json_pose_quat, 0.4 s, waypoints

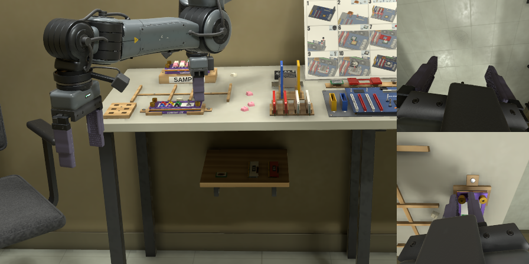R 234 -118 40, 1 0 -100, -46 89 0, 21. L 166 627 169, 0 0 -100, 0 -100 0, 94. Base. Camera -470 1595 616, 36 -87 -35, -93 -37 -5
{"right": {"position": [0.234, -0.118, 0.040], "rotation": [0.005, -0.239, 0.971, 0.001], "gripper": 0.021}, "left": {"position": [0.166, 0.627, 0.169], "rotation": [0.000, -1.000, 0.000, 0.001], "gripper": 0.094}, "base": [0.000, 0.000, 0.000]}

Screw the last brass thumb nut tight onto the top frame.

{"right": {"rotation": [0.001, -0.644, 0.765, 0.001]}}
